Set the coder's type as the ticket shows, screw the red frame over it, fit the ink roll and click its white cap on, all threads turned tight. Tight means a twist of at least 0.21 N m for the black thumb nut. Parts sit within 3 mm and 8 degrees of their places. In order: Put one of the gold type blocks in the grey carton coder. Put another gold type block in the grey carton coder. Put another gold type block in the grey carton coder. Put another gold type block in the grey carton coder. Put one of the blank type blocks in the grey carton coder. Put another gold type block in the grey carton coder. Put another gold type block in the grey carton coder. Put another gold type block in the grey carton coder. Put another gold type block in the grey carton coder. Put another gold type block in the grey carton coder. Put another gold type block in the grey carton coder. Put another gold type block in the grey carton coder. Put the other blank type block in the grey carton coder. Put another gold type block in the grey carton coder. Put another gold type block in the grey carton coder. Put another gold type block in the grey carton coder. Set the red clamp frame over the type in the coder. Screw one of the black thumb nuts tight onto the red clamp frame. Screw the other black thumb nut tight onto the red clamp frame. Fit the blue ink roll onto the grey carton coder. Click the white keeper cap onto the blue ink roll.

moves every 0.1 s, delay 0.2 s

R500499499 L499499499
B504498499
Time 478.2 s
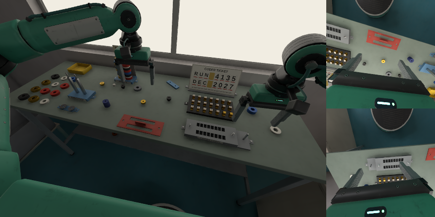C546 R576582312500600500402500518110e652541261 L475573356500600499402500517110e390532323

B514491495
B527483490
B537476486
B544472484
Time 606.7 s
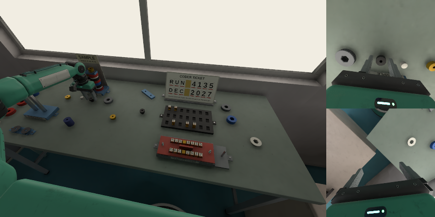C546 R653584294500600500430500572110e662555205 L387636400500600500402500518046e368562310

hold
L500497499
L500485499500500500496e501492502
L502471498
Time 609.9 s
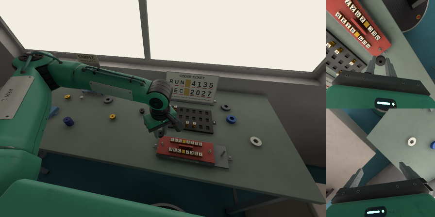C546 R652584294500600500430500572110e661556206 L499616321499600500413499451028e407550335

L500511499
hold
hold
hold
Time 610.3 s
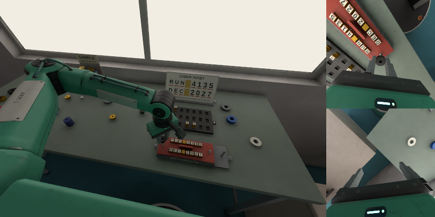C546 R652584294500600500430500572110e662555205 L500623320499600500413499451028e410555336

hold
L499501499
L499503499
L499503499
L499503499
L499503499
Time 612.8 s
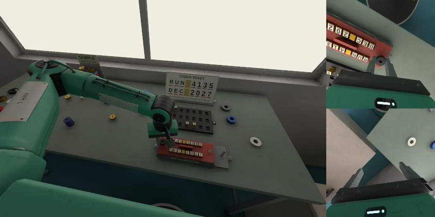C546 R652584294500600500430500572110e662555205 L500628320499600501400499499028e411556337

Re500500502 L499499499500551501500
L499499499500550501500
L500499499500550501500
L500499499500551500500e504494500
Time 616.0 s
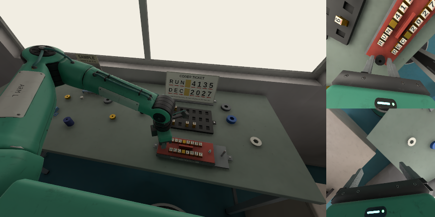C546 R652584294500600500430500572110e662555206 L500628320498600501522501402039e414546337

L499499500500448500500e502502500
L499499500501448500500
L499499499501448500500
L499499499501448499500
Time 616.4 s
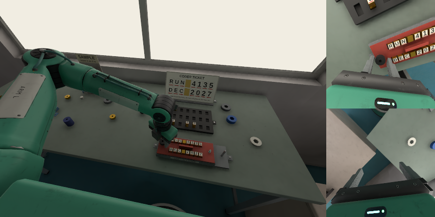C546 R652584294500600500430500572110e662555206 L500628320498600500574502432039e413548337

L499500499501448499500e500504500
Re500496501 L499500499500448500500
L499499499500448500500
L499499500501448499500
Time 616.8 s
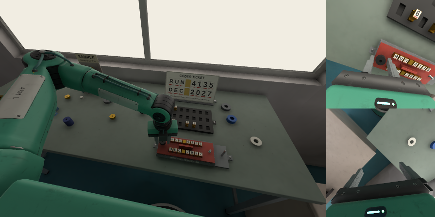C546 R652583294500600500430500572110e662555206 L500628320499600501599501515039e413549337

L498500500501448499500e498504500
Re500500502 L499499499500448500500
L499500499500448500500e502505500
L499500499500448499500
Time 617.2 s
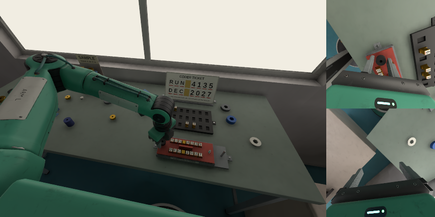C546 R652585294500600500430500572110e662555205 L500629320499600501559500581039e412552337

L499498500500448499500
L499499499500448500500e500501501
Re500496501 L499499499501448500500
L499500499501448500500
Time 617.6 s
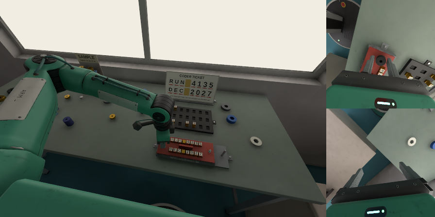C546 R652583294500600500430500572110e662555206 L500628320499600500484499599039e411553337

L499501499500448499500e498507500
Re500500502 L500498500500448499500
L499499499500448500500e500504501
L499500499500448500500
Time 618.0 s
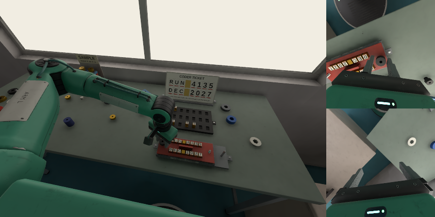C546 R652585294500600500430500572110e662555205 L500629320498600501418498558039e411556337

L499499499501448499500e500502500
L499500499501448499500
L499499499500448499500
L499499499500448500500
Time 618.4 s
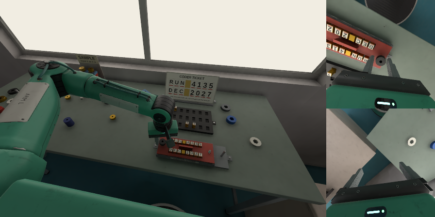C546 R652584294500600500430500572110e662555205 L500629320498600501402498482039e411557337

L499499499500452500500e502504500
L499499500501470500500
hold
hold
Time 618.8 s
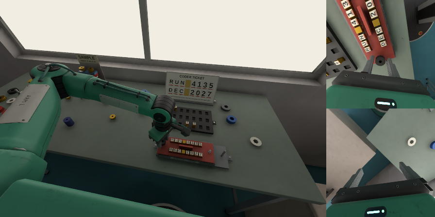C546 R652584294500600500430500572110e662555205 L500628320498600500442499419039e411559337

hold
L499499499500500499486
hold
hold
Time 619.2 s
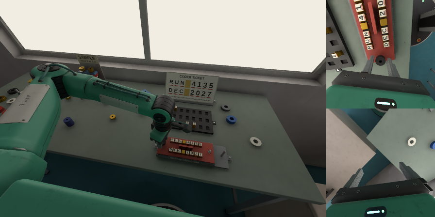C546 R652584294500600500430500572110e662555205 L500629320498600501449500414039e411559337

hold
L499500499500512500500
L499500499500533501500
L499500499500547501500e503496501
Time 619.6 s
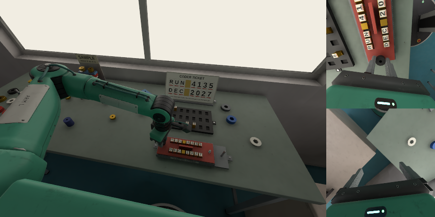C546 R652584294500600500430500572110e662555205 L500628320499600501450500414028e411560337

L499500499499551500500
L499500499499552500500e502493501
L499500499500552501500
L499500499500552501500
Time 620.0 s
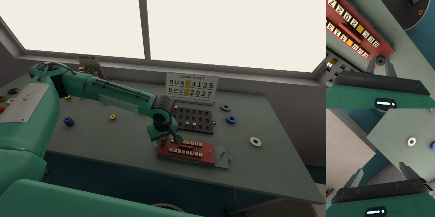C546 R652584294500600500430500572110e662555205 L500629320499600501405499469028e411558337

L499500499499552501500
L499500499499552501500e501495501
L499500499500552500500
L499500499500552500500
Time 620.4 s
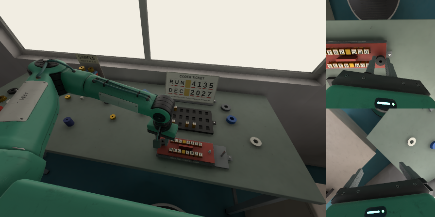C546 R652584294500600500430500572110e662555205 L500628320499600501411498546028e411556337

L499500499500552501500e503494501
L499500498500552501500
L499500498500553501500
L499500498500553500500
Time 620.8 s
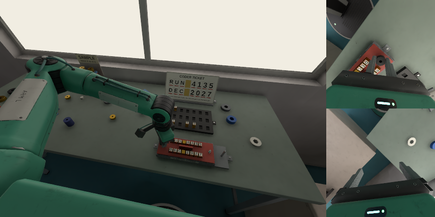C546 R652584294500600500430500572110e662555205 L500629320499600501461499592028e412554337

L499500498499552500500e504496500
L499500498499552501500
L499500498500552500500
L499500498499552500500
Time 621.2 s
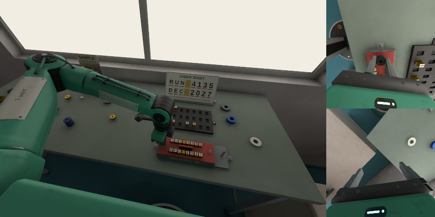C546 R652584294500600500430500572110e662555205 L500629320498600501547500588028e412552337

L499500498499552501500e502495501
L499500498500552500500
L499500498499552500500
L499500498499552501500
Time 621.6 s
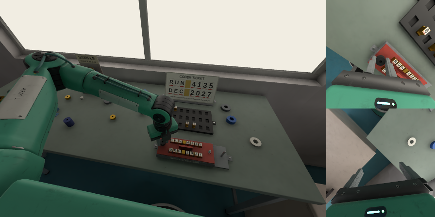C546 R652585294500600500430500572110e662556205 L500629320499600501596501528028e413551337

L499500497500552501500
L499500497500552500500e503496500
L499500498499552500500
L499500498499552501500
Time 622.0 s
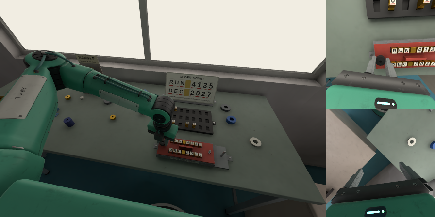C546 R652585294500600500430500572110e662555205 L500629320499600501587502452028e413550337

L498500498499552501500
L498500498499541500500e501497500
L498500498500519500500
hold
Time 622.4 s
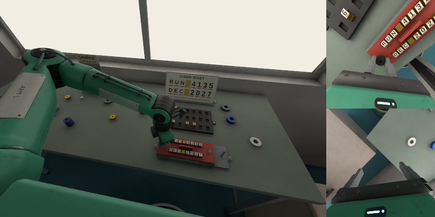C546 R652584294500600500430500572110e662555205 L500629320499600501529501404028e414548337

hold
hold
L499499499500500500500
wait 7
L499499499500500500511
hold
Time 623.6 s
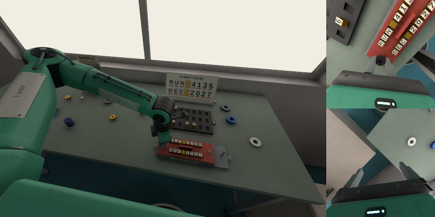C546 R652585294500600500430500572110e662555205 L500629320499600501520501402028e414548337

hold
hold
L499500499500495500500
L499500499500476500500
L499500499500457500500
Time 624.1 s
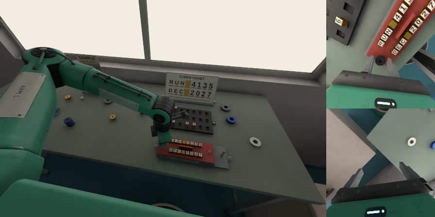C546 R652585294500600500430500572110e662555205 L500629320499600501520501402039e414548337

L498500499500449500500e501504500
L498500499500448500500
L499499499501448499500
L499499499501448499500e499502500
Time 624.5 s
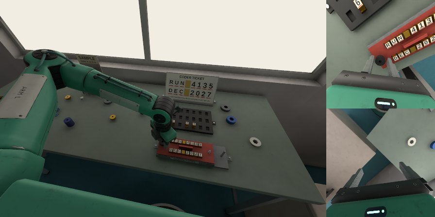C546 R652585294500600500430500572110e662555205 L500630320498600500568502426039e414549337

L499499499500448500500
L499499499500448500500
L499500499501448500500e501503500
Re500500502 L499500499501448500500
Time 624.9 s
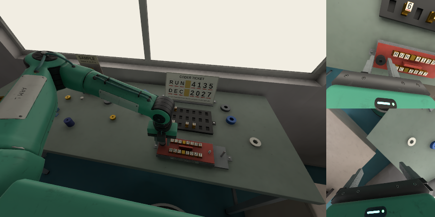C546 R652585294500600500430500572110e662555205 L500630320499600501599501487039e413550337

L499499499500448499500
L499498499500448499500
L498500499500448500500
L499499500501448500500
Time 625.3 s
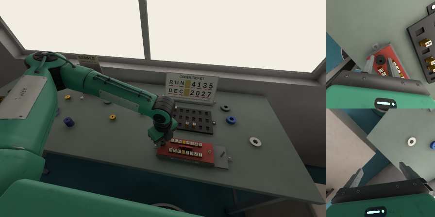C546 R652585294500600500430500572110e662555205 L500629320499600501573500569039e413551337

L499500500501448500500e501505500
Re500500502 L499500499500448499500
L499499499500448499500
L499499499500448500500
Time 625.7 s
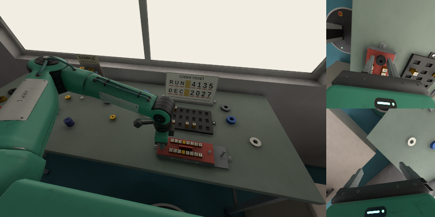C546 R652584294500600500430500572110e662555205 L500629320498600501502499600039e412553337

L499500499500448500500e500506501
L500499500501448499500
L499499499501448499500e498503500
L498500498500448500500
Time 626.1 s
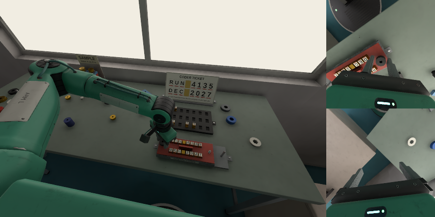C546 R652585294500600500430500572110e662555205 L500630320498600500430498572039e412556337

L499499499500448500500
L499499499500448499500e499504500
Re500499502 L499499500501448499500
L499499500500448500500
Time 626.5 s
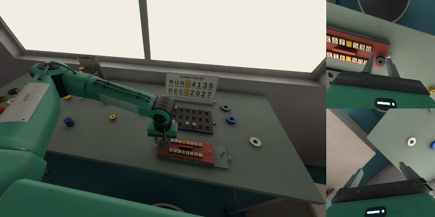C546 R652585294500600500430500572110e662555205 L500629320498600501400498500039e411558337

L499499499500448499500
L499501499501453499500
L499499499501473500500
L499499499500491500500
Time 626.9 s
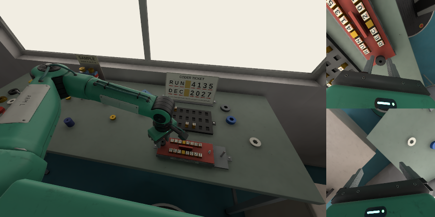C546 R652585294500600500430500572110e662555205 L500630320498600500430499429039e411560337

hold
hold
L499499500500501500486
hold
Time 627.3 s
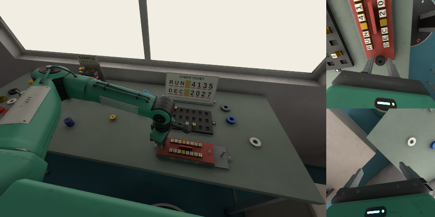C546 R652585294500600500430500572110e662555205 L500630320498600501450500414039e411561337

hold
hold
L499499499500505500500
L499500498500524500500
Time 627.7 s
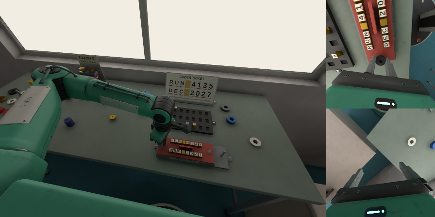C546 R652585294500600500430500572110e662555205 L500630320498600500449499414028e411561336

L499500498500543500500
L499500498500551500500
L499500498500552500500e501492501
L499500498499552500500
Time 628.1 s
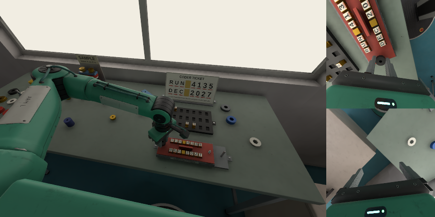C546 R652585294500600500430500572110e662555205 L500630320498600501423499436028e411561336

L499500498499552501500
L499500498500552501500
L499500499500552501500e503495502
L499500498499552501500
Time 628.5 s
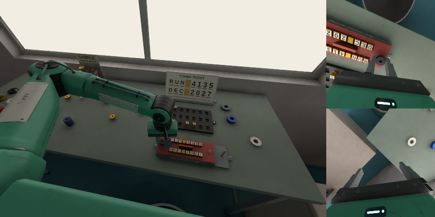C546 R652584294500600500430500572110e662555205 L500628320499600501400499500028e411557337

L499500498499552501500
L499500498499552501500e503493501
L499500498500553500500
L499500498500552500500
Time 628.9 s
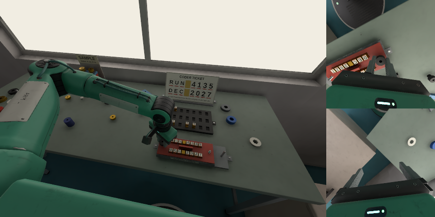C546 R652585294500600500430500572110e662555205 L500630320499600501437498578028e412556337

L499500498500552501500
L499500498500552501500e503495501
L499500498499552501500
L499500498499552501500
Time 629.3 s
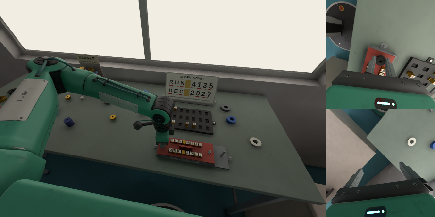C546 R652585294500600500430500572110e662555205 L500629320499600501511499599028e412554337

L499500498499552500500e503497500
L499500498499552500500
L499500498499553500500
L499500498499553500500e503497500
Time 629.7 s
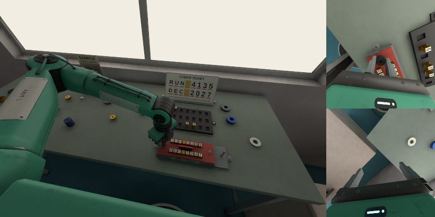C546 R652585294500600500430500572110e662555205 L500630320498600501578501562028e413552337

L499500498499552501500
L499500498500552501500
L499500498499552500500e503496500
L499500498499552500500
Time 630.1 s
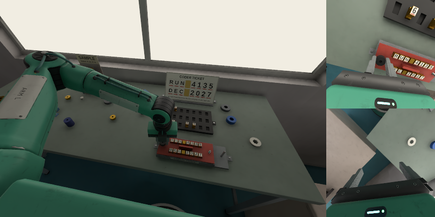C546 R652585294500600500430500572110e662555205 L500630320498600501599502487028e413550337

L499500498500552500500
L499500498500552501500
L499500498499547501500
L499500498499528500500
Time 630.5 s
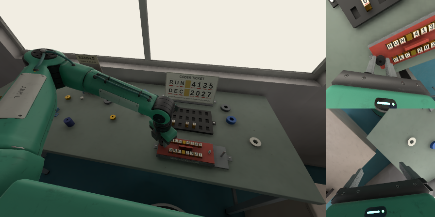C546 R652585294500600500430500572110e662555205 L500630320499600501560502420028e414549337

L499500498500509500500
hold
hold
L499499499500500500500
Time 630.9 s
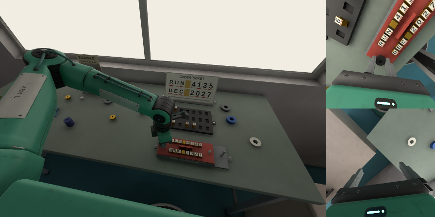C546 R652585294500600500430500572110e662555205 L500630320498600501520501402028e414548337

hold
hold
hold
L499499499500500500511
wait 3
